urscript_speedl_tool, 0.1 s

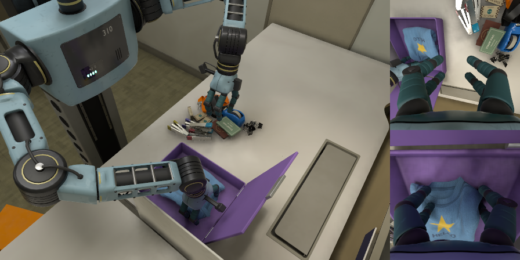R 18 782 364, 14 98 12, -60 18 -78, 84, tips 19 -50 131, 19 50 131, -19 50 131, -19 -50 131. L 76 618 596, -9 98 -20, 61 21 77, 41, tips 18 29 131, 19 -28 131, -19 -28 131, -19 28 131. Base. Camera 1563, 0 77 64, 100 0 0

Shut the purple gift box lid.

speedl(in_tool([0.002, 0.008, -0.031, 0.00, 0.00, 0.00]), a=5) # right
rq_move(43) # right
set_thumb([0.000, -0.020, 0.003]) # right
set_index([0.000, 0.022, 0.004]) # right
set_middle([0.000, 0.000, 0.000]) # right
set_ring([0.000, -0.021, 0.004]) # right
speedl(in_tool([0.000, 0.000, 0.000, 0.00, 0.00, 0.00]), a=5) # left
rq_move(161) # left
set_thumb([0.000, 0.000, 0.000]) # left
set_index([0.000, 0.000, 0.000]) # left
set_middle([0.000, 0.000, 0.000]) # left
set_ring([0.000, 0.000, 0.000]) # left
set_base([0.000, 0.000, 0.00])
